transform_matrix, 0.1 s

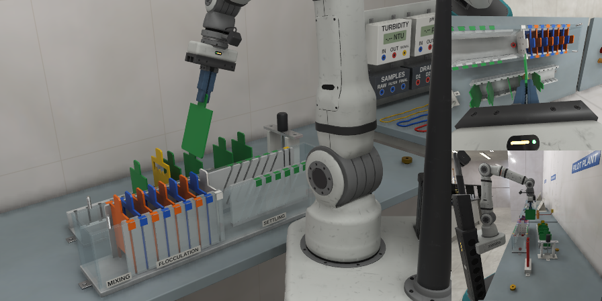R 362 -247 1116, 25 21 -94, 72 61 33, 3. Base. Camera 138 931 1422, 14 -93 -35, -99 -13 -7
matrix: -0.649 0.718 0.253 0.362 0.761 0.613 0.211 -0.247 -0.003 0.329 -0.944 1.116; gripper: 0.003
base: 0.000 0.000 0.000

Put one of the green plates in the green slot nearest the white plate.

matrix: -0.649 0.701 0.297 0.304 0.761 0.594 0.260 -0.259 0.006 0.394 -0.919 1.112; gripper: 0.000
